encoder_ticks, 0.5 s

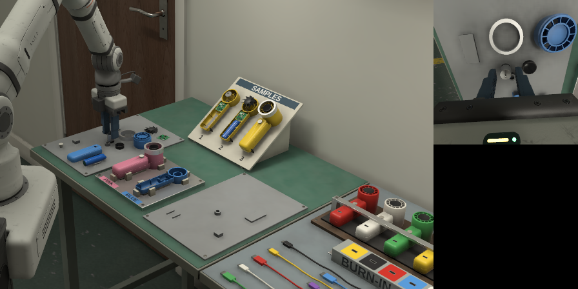R joints 17 54 91 0 35 31, 625 -175 33, 0 0 -100, -75 -66 0, 32. Torso joints 550. Base. Camera -1230 -451 942, 89 -1 -45, 0 -100 2
2245,2665,3078,2050,2449,2400,32,550,0,0,2048

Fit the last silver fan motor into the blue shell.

2245,2665,3078,2050,2449,2400,0,550,0,0,2048
